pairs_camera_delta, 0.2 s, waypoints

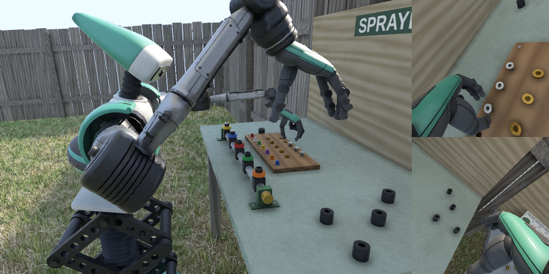R 186 -44 528, 5 95 30, 99 -9 9, 96, tips 15 -12 123, 21 106 124, 4 106 125, -13 107 122, -28 104 102. L 392 1 1301, 4 95 30, -90 -10 42, 38, tips 15 -20 124, 24 -74 125, 7 -74 126, -10 -40 66, -21 -39 59. Base. Camera 485, -5 -95 -31

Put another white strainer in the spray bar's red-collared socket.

R: position x=+0 y=-1 z=+1 rotation rx=+0.2 ry=-0.1 rz=+0.4 thumb thumb_x=+0 thumb_y=+0 thumb_z=+0 index index_x=+0 index_y=+0 index_z=+0 ring ring_x=+0 ring_y=+0 ring_z=+0 | L: position x=+0 y=+0 z=+1 rotation rx=+0.2 ry=+0.0 rz=-0.3 grip=+1 thumb thumb_x=+0 thumb_y=+1 thumb_z=+1 index index_x=+0 index_y=+0 index_z=+0 middle middle_x=+0 middle_y=+0 middle_z=+0 ring ring_x=+0 ring_y=+0 ring_z=-1 little little_x=+1 little_y=+0 little_z=-1 | base forward=+1 left=+1 turn_left=+0.0
